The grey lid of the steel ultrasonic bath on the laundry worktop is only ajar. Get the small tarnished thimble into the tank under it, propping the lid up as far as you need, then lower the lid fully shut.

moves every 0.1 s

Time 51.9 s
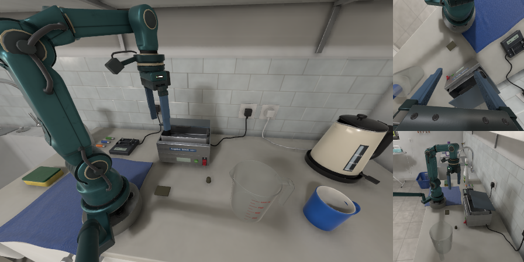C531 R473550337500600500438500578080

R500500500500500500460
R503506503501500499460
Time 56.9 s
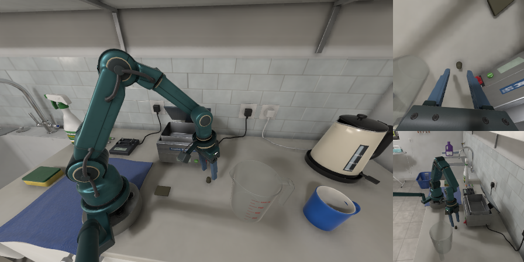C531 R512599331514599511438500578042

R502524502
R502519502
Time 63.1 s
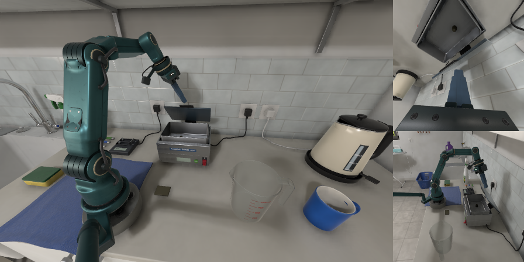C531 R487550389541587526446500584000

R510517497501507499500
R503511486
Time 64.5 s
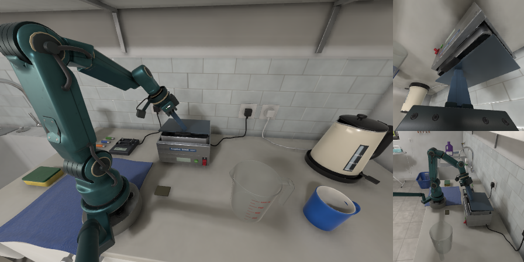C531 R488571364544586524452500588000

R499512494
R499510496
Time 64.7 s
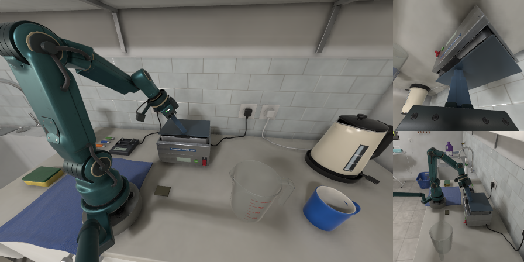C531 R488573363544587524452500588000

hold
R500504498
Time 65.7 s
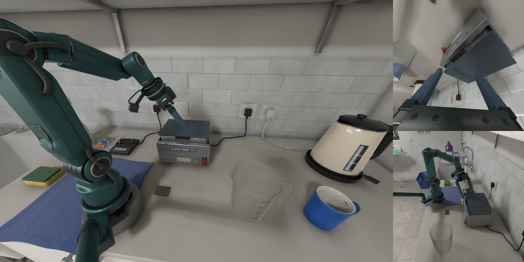C531 R487561356544586524452500588080

R496470468
R497478471
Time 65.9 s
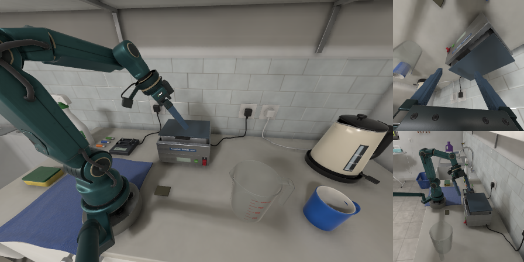C531 R487556351544586524452500588080

R498487480
hold
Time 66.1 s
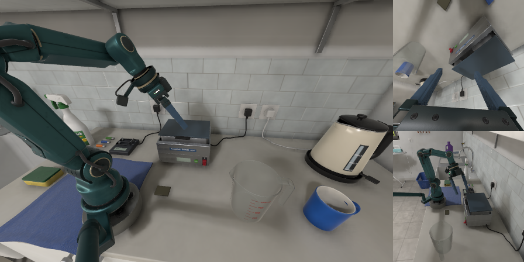C531 R486553348544586524452500588080

hold
R500500499
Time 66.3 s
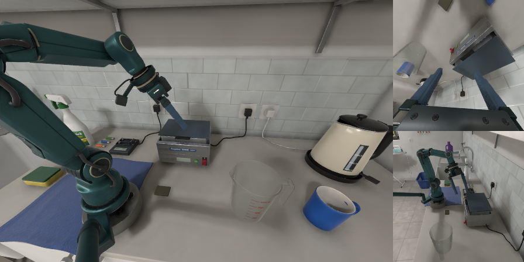C531 R486553347544586524452500588080

hold
hold
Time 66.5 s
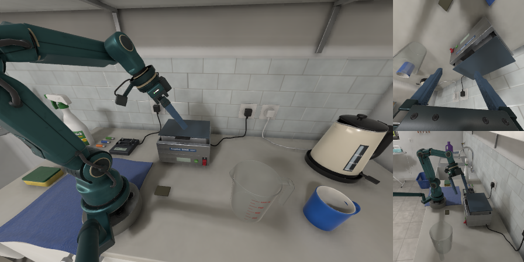C531 R486553347544586524452500588080

hold
hold
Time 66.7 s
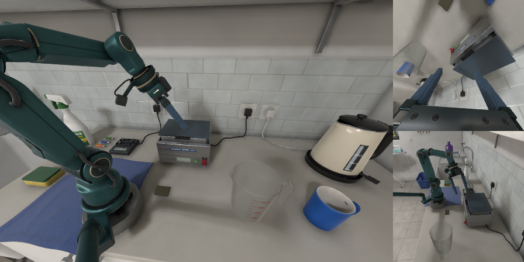C531 R486553347544586524452500588080

hold
hold
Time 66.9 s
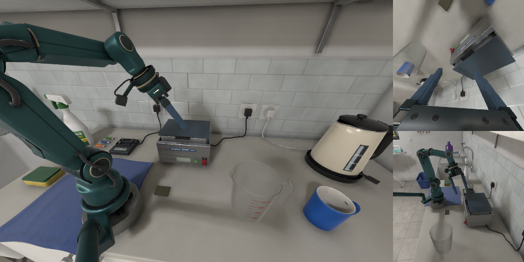C531 R486553347544586524452500588080

done
